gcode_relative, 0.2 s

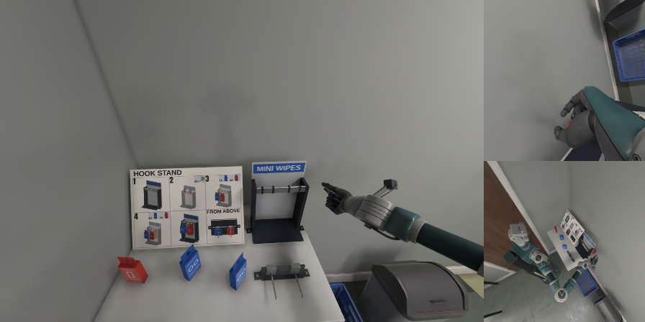R 474 -553 186, 100 4 -4, -1 -56 -83, 11, tips 15 26 124, 16 62 125, 6 43 74, -10 40 67, -21 39 60. Base. Head -24 30. Camera 133 -43 612, 79 -35 -50, -41 -91 0

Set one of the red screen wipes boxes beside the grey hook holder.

G91 G1 X4.0 Y0.0 Z-2.7 A-7.9 B-1.5 C4.9 S7.6
M100 (thumb) -0.8 -1.4 2.3
M100 (index) -2.0 8.9 2.6
M100 (middle) 0.0 0.5 1.2
M100 (ring) 0.1 0.4 -1.3
M100 (little) -0.6 0.0 1.2
